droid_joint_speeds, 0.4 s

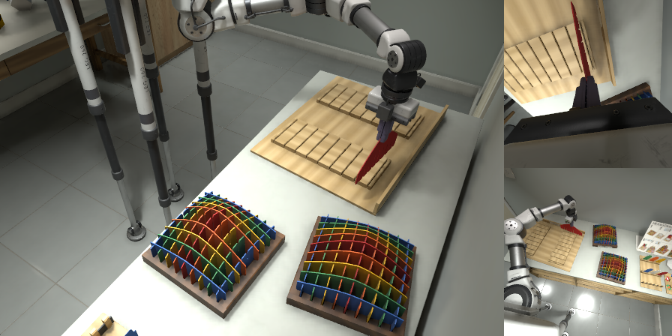R joints -34 103 97 76 75 86 60, 848 -38 991, 0 0 -100, 98 -18 0, 1. Torso joints 669. Base. Camera 965 -888 1631, -37 62 -69, 85 52 1

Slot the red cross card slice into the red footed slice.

[0.12, 0.10, -0.15, 0.37, -0.05, 0.05, 0.13, 1.00, 0.000, 0.000, 0.000, 0.000]
